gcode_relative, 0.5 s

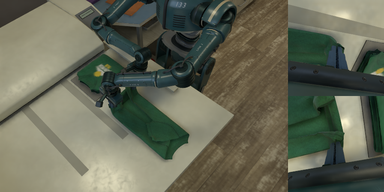R 398 17 967, 25 -14 -96, -1 -99 15, 2. L 542 22 967, -1 -14 -99, 0 -99 14, 3. Base. Camera 927 693 2040, -39 -45 -80, -71 70 -5

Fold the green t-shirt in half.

T1 G91 G1 X0.3 Y27.8 Z28.7 A-5.0 B0.1 C0.0 S1.9
T2 G91 G1 X-0.3 Y26.8 Z29.4 A-4.7 B0.1 C0.0 S3.0
